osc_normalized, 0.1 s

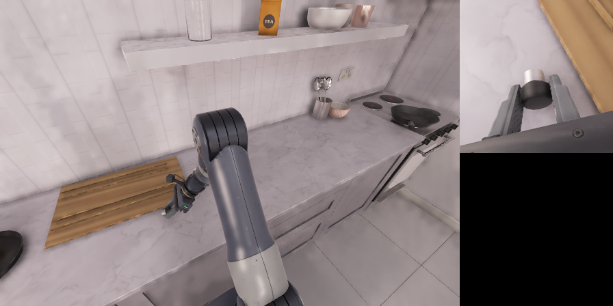R 520 129 43, 14 69 -71, 98 -20 -1, 32. Base. Camera 17 114 701, 69 -36 -63, -46 -89 0

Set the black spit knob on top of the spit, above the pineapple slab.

[-0.003, -0.002, 0.020, 0.000, 0.000, 0.000, 0.60, 0.000, 0.000, 0.000]
